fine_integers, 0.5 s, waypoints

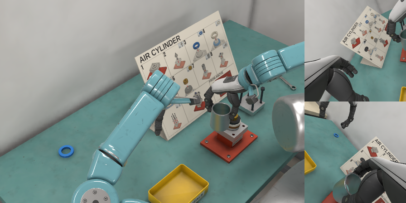R 498 -25 186, 0 0 -100, 92 40 0, 51, tips 16 12 124, 24 78 126, 6 77 125. L 526 191 231, 0 0 -100, -96 28 0, 63, tips 15 -8 125, 21 -86 126, 4 -86 126. Base. Camera -159 617 1005, 64 -40 -66, -52 -85 0
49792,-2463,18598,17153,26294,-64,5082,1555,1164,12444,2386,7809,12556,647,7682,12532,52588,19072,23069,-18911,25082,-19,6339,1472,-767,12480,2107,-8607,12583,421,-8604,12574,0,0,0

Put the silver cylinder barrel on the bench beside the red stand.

48579,2538,8745,17149,26310,0,3589,1640,2803,12252,2291,6920,12452,637,6806,12331,52576,19068,23097,-18910,25083,-36,6355,1483,-731,12480,2102,-8629,12583,416,-8508,12510,1,4,1
